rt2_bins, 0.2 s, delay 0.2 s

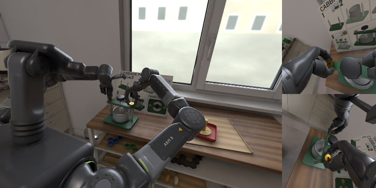R 585 -47 155, 0 0 -100, 20 98 0, 24, tips 15 27 125, 24 66 125, 7 67 126, -10 40 66, -21 39 59. L 586 110 155, 0 0 -100, -80 -60 0, 25, tips 15 -26 124, 24 -66 126, 6 -66 126, -10 -40 66, -22 -40 59. Base. Camera -25 -341 539, 84 33 -43, 38 -93 3

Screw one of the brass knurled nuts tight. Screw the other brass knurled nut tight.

0 128 129 128 127 129 55 238 128 128 128 128 128 128 128 128 128 128 128 127 129 128 127 127 129 128 128 127 54 239 128 121 125 127 131 126 127 131 126 128 128 127 128 128 127 128 128 128
